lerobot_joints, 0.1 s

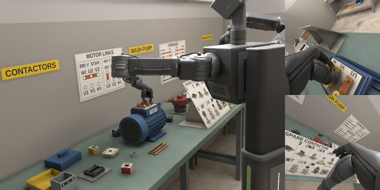R joints 170 73 -133 133 -83 81 -125, 384 -265 432, 0 0 -100, 100 0 0, 81, tips 13 -10 103, 18 89 104, 3 90 105, -11 90 102, -24 88 86. L joints 101 61 -113 100 126 -55 -64, 479 221 198, 1 1 -100, -4 100 1, 4, tips 15 -29 104, 13 -53 105, 5 -37 54, -8 -33 49, -18 -33 44. Torso joints 764. Base. Camera -809 971 599, 85 -48 -23, -50 -86 -7
{"right_j1.pos": 170.0, "right_j2.pos": 72.7, "right_j3.pos": -133.3, "right_j4.pos": 133.3, "right_j5.pos": -82.5, "right_j6.pos": 80.9, "right_j7.pos": -124.7, "right_grip.pos": 100, "right_thumb_x.pos": 12.6, "right_thumb_y.pos": -10.4, "right_thumb_z.pos": 103.3, "right_index_x.pos": 17.7, "right_index_y.pos": 89.0, "right_index_z.pos": 104.3, "right_middle_x.pos": 3.3, "right_middle_y.pos": 89.6, "right_middle_z.pos": 105.3, "right_ring_x.pos": -10.5, "right_ring_y.pos": 89.9, "right_ring_z.pos": 102.2, "right_little_x.pos": -23.7, "right_little_y.pos": 87.9, "right_little_z.pos": 85.8, "left_j1.pos": 100.7, "left_j2.pos": 61.2, "left_j3.pos": -112.5, "left_j4.pos": 100.1, "left_j5.pos": 125.7, "left_j6.pos": -55.2, "left_j7.pos": -64.1, "left_grip.pos": 5, "left_thumb_x.pos": 14.7, "left_thumb_y.pos": -28.6, "left_thumb_z.pos": 103.6, "left_index_x.pos": 12.7, "left_index_y.pos": -53.5, "left_index_z.pos": 105.3, "left_middle_x.pos": 5.4, "left_middle_y.pos": -36.6, "left_middle_z.pos": 54.0, "left_ring_x.pos": -8.0, "left_ring_y.pos": -33.3, "left_ring_z.pos": 48.6, "left_little_x.pos": -17.9, "left_little_y.pos": -33.4, "left_little_z.pos": 44.0, "t1.pos": 763.8, "forward.pos": 0.0, "left.pos": 0.0, "turn_left.pos": 0.0}

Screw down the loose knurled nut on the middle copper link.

{"right_j1.pos": 169.9, "right_j2.pos": 73.1, "right_j3.pos": -133.5, "right_j4.pos": 133.8, "right_j5.pos": -83.0, "right_j6.pos": 80.8, "right_j7.pos": -124.4, "right_grip.pos": 100, "right_thumb_x.pos": 12.5, "right_thumb_y.pos": -10.3, "right_thumb_z.pos": 103.3, "right_index_x.pos": 17.8, "right_index_y.pos": 89.0, "right_index_z.pos": 104.3, "right_middle_x.pos": 3.3, "right_middle_y.pos": 89.6, "right_middle_z.pos": 105.3, "right_ring_x.pos": -10.6, "right_ring_y.pos": 89.9, "right_ring_z.pos": 102.2, "right_little_x.pos": -23.7, "right_little_y.pos": 87.8, "right_little_z.pos": 85.8, "left_j1.pos": 95.9, "left_j2.pos": 51.4, "left_j3.pos": -108.1, "left_j4.pos": 86.6, "left_j5.pos": 132.7, "left_j6.pos": -77.1, "left_j7.pos": -95.4, "left_grip.pos": 0, "left_thumb_x.pos": 12.3, "left_thumb_y.pos": -36.9, "left_thumb_z.pos": 100.7, "left_index_x.pos": 14.8, "left_index_y.pos": -39.5, "left_index_z.pos": 100.7, "left_middle_x.pos": 5.4, "left_middle_y.pos": -37.4, "left_middle_z.pos": 52.7, "left_ring_x.pos": -8.0, "left_ring_y.pos": -34.1, "left_ring_z.pos": 48.1, "left_little_x.pos": -17.8, "left_little_y.pos": -34.2, "left_little_z.pos": 43.5, "t1.pos": 767.2, "forward.pos": 0.1, "left.pos": 0.2, "turn_left.pos": 0.0}
